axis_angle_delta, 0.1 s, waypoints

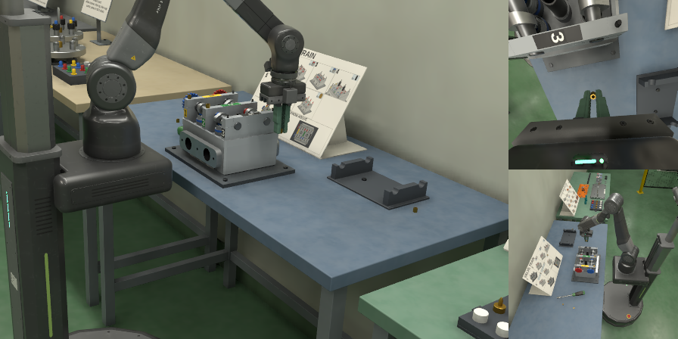R 430 -223 157, 0 -1 -100, 99 -12 0, 9. Base. Camera -647 -1530 695, 57 74 -36, 81 -59 5

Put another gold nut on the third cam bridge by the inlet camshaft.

position: -4.1 4.3 3.5; rotation: 0.00 0.00 1.00 31.5; gripper: 0.7
base: 0.0 0.0 0.0
